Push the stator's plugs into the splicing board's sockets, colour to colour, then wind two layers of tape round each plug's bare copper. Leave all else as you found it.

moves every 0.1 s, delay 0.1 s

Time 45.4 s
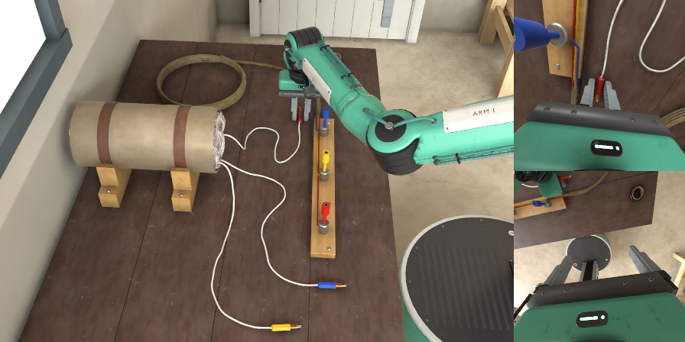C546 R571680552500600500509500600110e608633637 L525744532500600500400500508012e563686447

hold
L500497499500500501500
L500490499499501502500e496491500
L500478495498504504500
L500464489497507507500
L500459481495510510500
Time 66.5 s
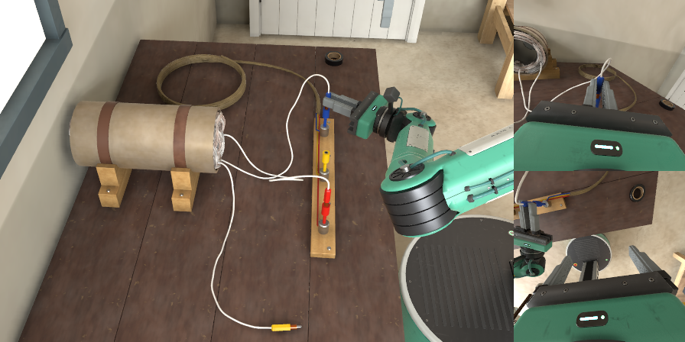C546 R570680552500600500509500600110e609633637 L537714514417500555555500583011e561675401

L501497498
hold
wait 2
L501497498500500501519
hold
hold
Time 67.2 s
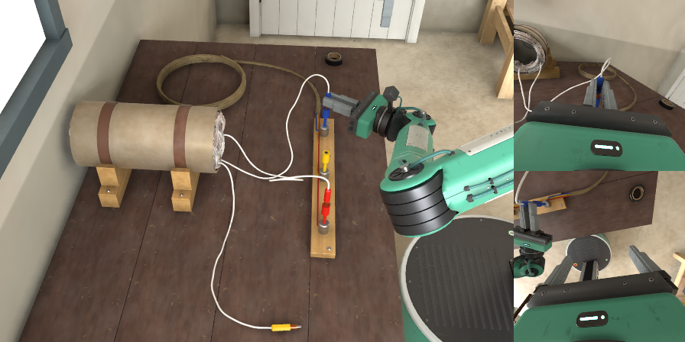C546 R570680552500600500509500600110e609632637 L537714514417500556556500583017e561674401

hold
L504500498
L510499494
L517496485500499499500e503498489
L523493474499499496500e506493479
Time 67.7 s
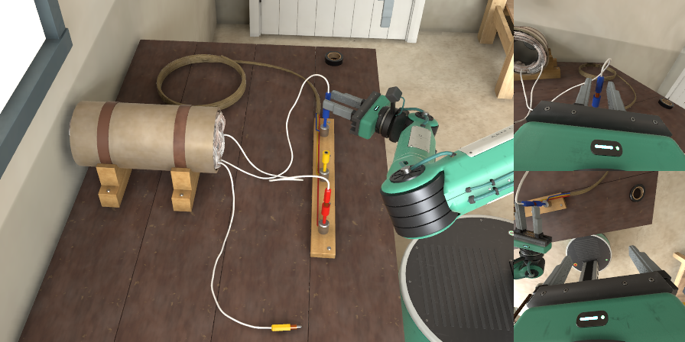C546 R570680552500600500509500600110e609632637 L540713511417500555555500583030e562674399

L521489463498498492500e509485467
L511485455497496488500e512475457
L504483451496495485500e516467453
L501482451496495483500e521462451
L500482451495495483500e526458451
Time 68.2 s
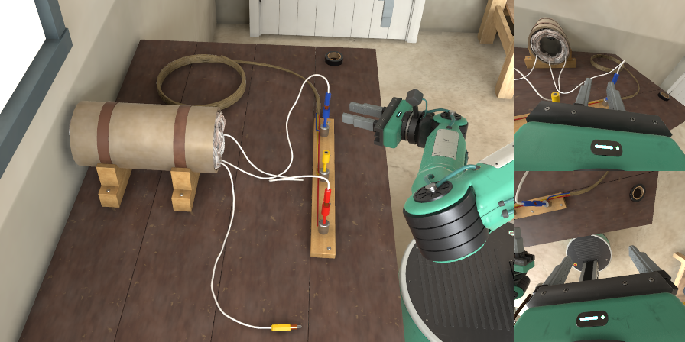C546 R571680552500600500509500600110e609632637 L547706489416521549550494587030e569660375

L499483450495494484500e531458452
L497488451496494484500e536462455
Re499500499 L492494451495495483500e540465459
L488499451495495483500e541469466
L486501452495495483500e539474472
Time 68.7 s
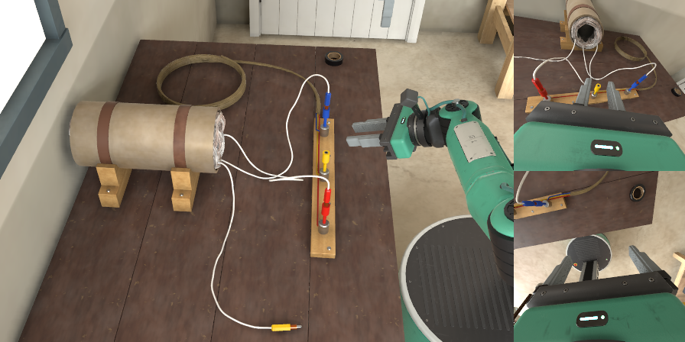C546 R571680552500600500509500600110e609632637 L544700464422549539539490591030e585643355

L486501452495494483500e537480475
L486501452496494483500e534489480
L487502452496494483500e530495483
L487502452495495483500
L485504453495495483500
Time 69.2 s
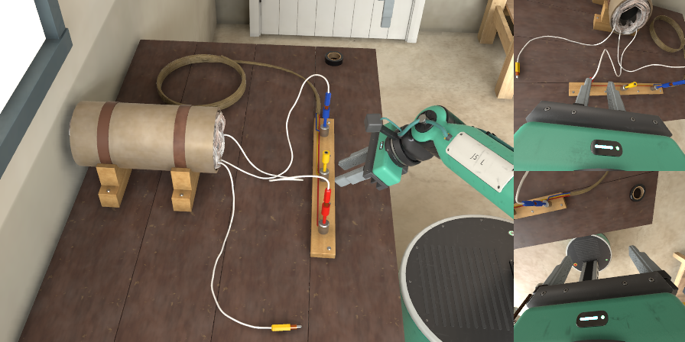C546 R571680552500600500509500600110e609632637 L535701435440576525524488596030e608634340

L482508455495495483500e505502497
L479513457495495484500
L477516458496495484500
L475517459496495485500
L475517460496496486500
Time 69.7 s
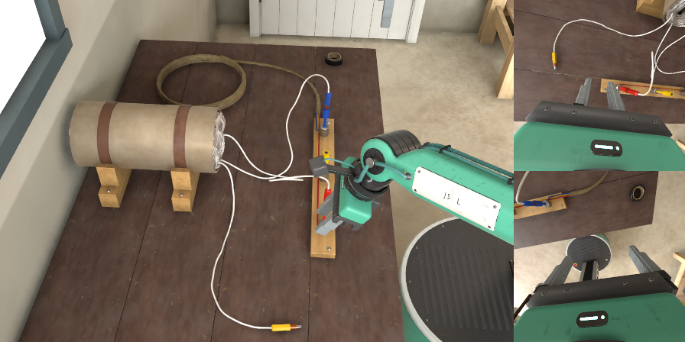C546 R570680552500600500509500600110e609632637 L522708410465593513512490599030e606634341

L476518461496496486500e476495514
L477519461495495486500
L481522464495495486500
L488529468496496487500
L494527475497497490500
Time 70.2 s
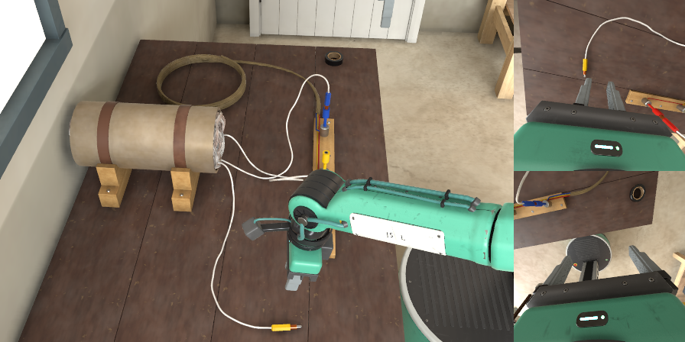C546 R570680552500600500509500600110e609632637 L509720389491599504502496600030e593635349

L498519484497498493500
L500510492498499496500
L500503497499499499500
L501500500
hold
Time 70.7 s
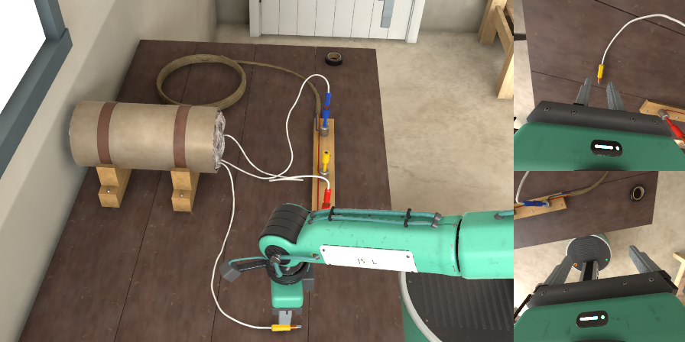C546 R570680552500600500509500600110e609632637 L508728383500600501499499600030e589637352

hold
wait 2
L501498501
L501498502
hold
hold
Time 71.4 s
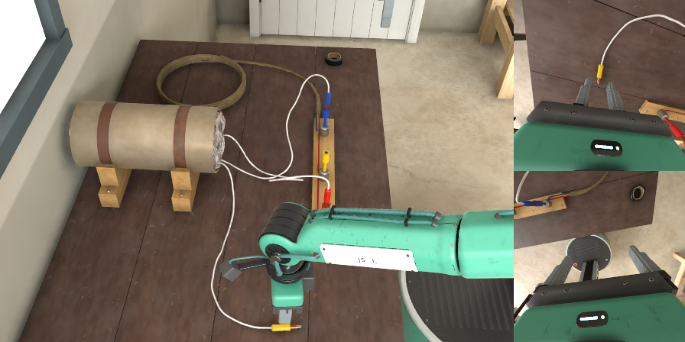C546 R571680552500600500509500600110e609632637 L508728383500600500499500600030e589637352

hold
L500509501e494501505
L500521502500499500500
L499527503500498500500
L499528503
L500523502
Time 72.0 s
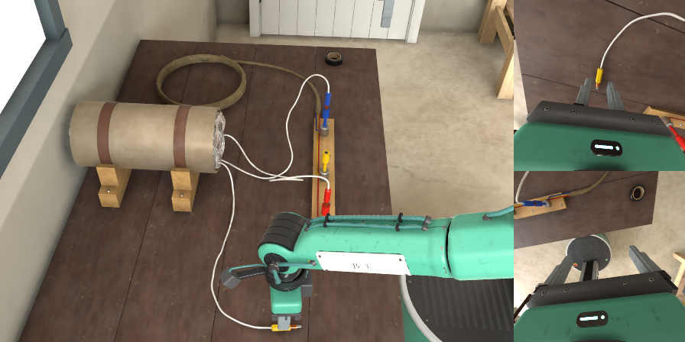C546 R570680552500600500509500600110e609632637 L507736384500600500497500600030e587640354

L501515501
L501508500
L501504500
L501502500
hold
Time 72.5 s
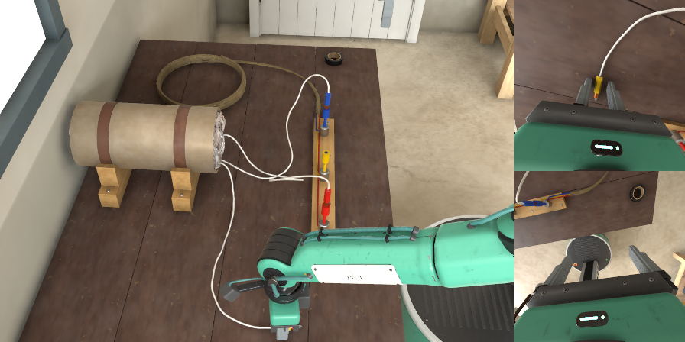C546 R571680552500600500509500600110e609632637 L507744384500600500497500600030e585644356

hold
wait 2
L501499501500500500470
hold
hold
L501499500
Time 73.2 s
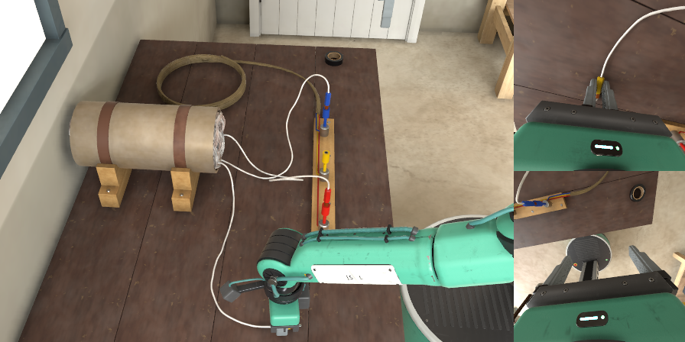C546 R570680552500600500509500600110e609632637 L507745384500600500497500600011e584644356

L501495500500500501500
L500488500500500502500
L501476504501501504500e510498491
L503462509502502507500e517492486
L504453515502503509500e520487485
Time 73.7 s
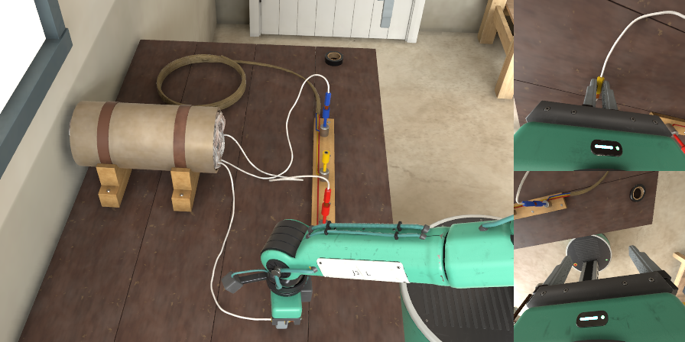C546 R570680552500600500509500600110e609632637 L507737385496600501498499600011e587643353

L505450522503504511500e519485487
L507450526503504511500
L507450527503503511500
L507451527503503511500
L507451527503504511500e514489493
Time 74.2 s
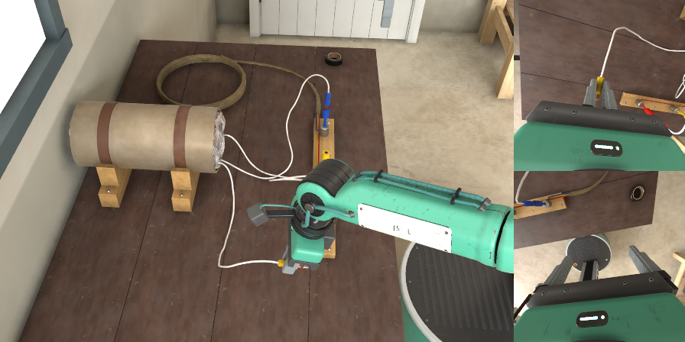C546 R571680552500600500509500600110e609632637 L510708399473596508506493600011e601635344

L507450527504504511500e513489494
L508451528504504512500e510492496
L509460532504504513500
L509474537504505516500
L509486540504506518500
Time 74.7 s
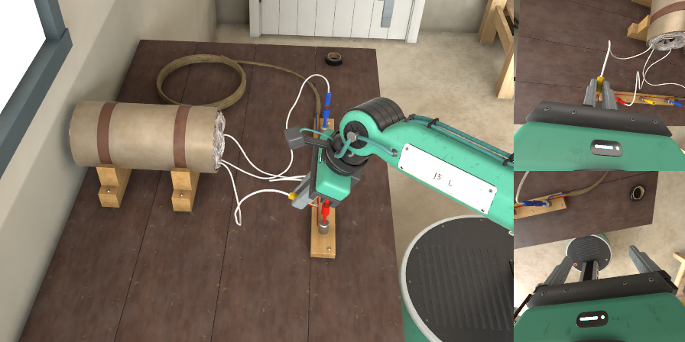C546 R571680552500600500509500600110e609632637 L514686414454587517515489598011e607631341

L510493542505506518500
L511496542505506517500
L511496542505506518500e492504504
L512497541505506518500
L512497541505506518500
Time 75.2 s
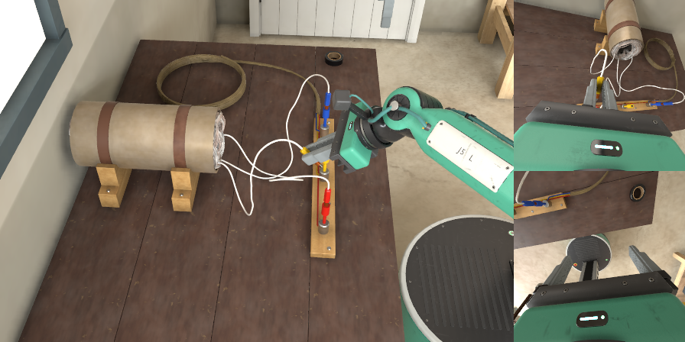C546 R571680552500600500509500600110e609632637 L520683437431565531530487595011e606634341

L512502542505505518500
L512510542505505518500
Re499502500 L512516541504506518500e473530516
L512519541504506519500e473536518
L512521540505506519500e474541522
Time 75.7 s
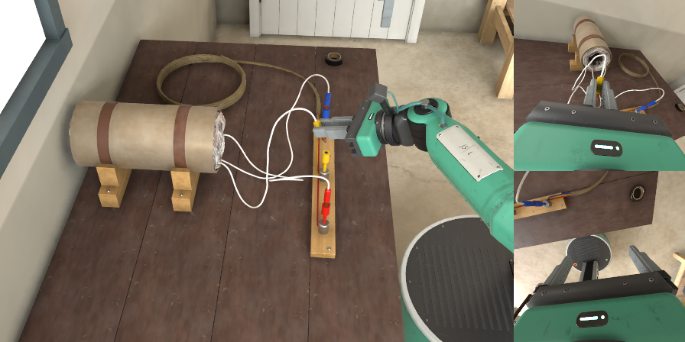C546 R570680552500600500509500600110e609633637 L526688460418537543543491590011e595645347

L513522538505506519500
L513524530505506518500
L513526518504505516500
L511524509503504513500e501530508
L507519503502503508500e501517505
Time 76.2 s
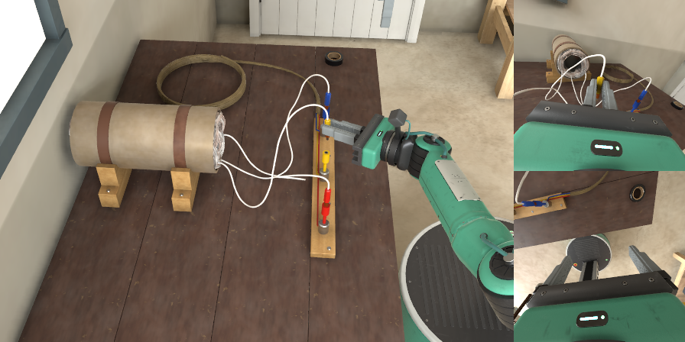C546 R571680552500600500509500600110e609633637 L534704476416503554554499584011e587672358

L503513501501501504500
L501508500
L501504500
hold
hold
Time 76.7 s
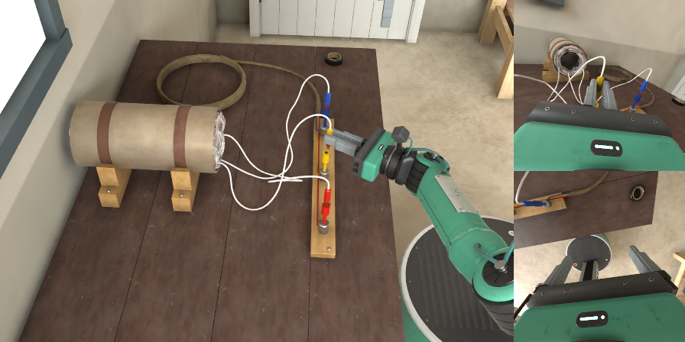C546 R571680552500600500509500600110e609633637 L534708476417500555555500583011e587675359

hold
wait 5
L501499499
hold
hold
hold
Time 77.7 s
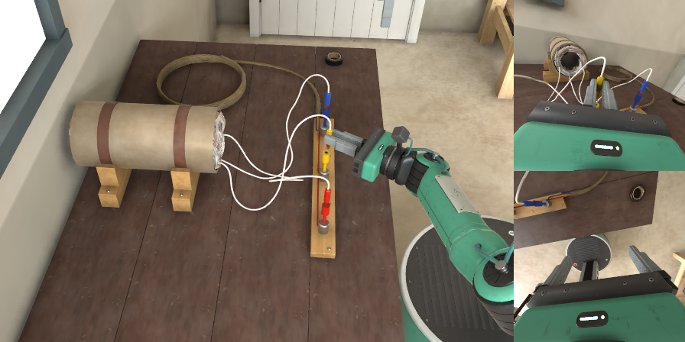C546 R571680552500600500509500600110e609633637 L534708476417500555555500583011e588675359

L500502500
L499505501
L499505501
L500505500
L501505499
L502505500
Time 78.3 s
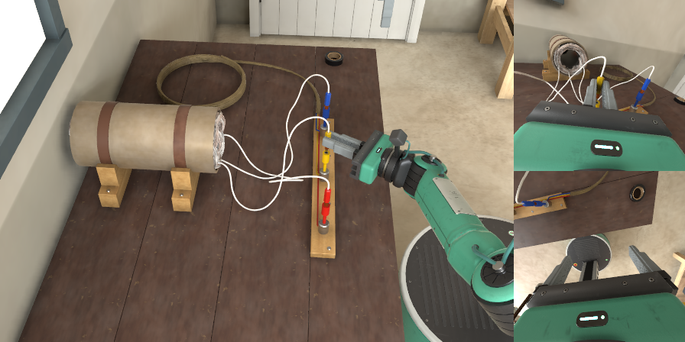C546 R570680552500600500509500600110e609633637 L534711476417500555555500583011e588677360

L501505500
L500505499
hold
hold
hold
